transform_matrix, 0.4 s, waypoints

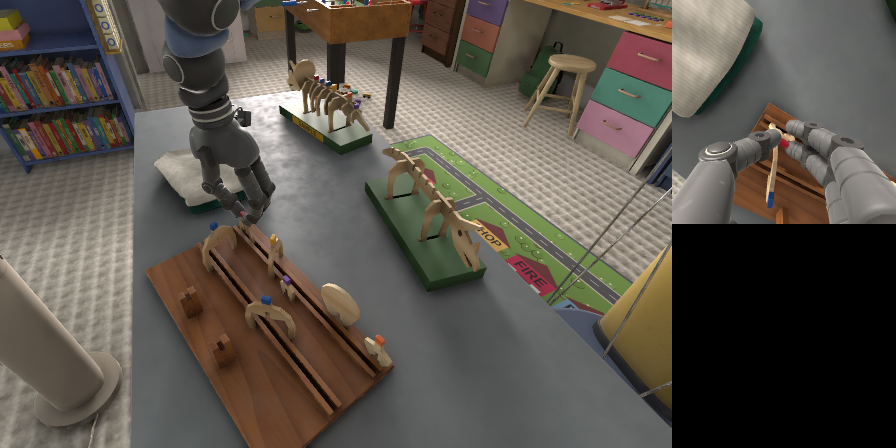R 962 -203 75, -9 -2 -100, -83 55 7, 5, tips 0 -15 177, 15 12 178, -15 13 179. Camera 913 324 500, -17 -72 -67, -98 21 2
matrix: -0.547 -0.832 -0.093 0.962 -0.835 0.550 -0.020 -0.203 0.067 0.066 -0.996 0.075; gripper: 0.005; thumb: 0.000 -0.015 0.177; index: 0.015 0.012 0.178; middle: -0.015 0.013 0.179

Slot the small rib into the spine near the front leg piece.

matrix: -0.546 -0.832 -0.093 0.962 -0.835 0.550 -0.020 -0.203 0.068 0.067 -0.995 0.075; gripper: 0.000; thumb: 0.000 -0.011 0.175; index: 0.015 0.008 0.177; middle: -0.015 0.008 0.177
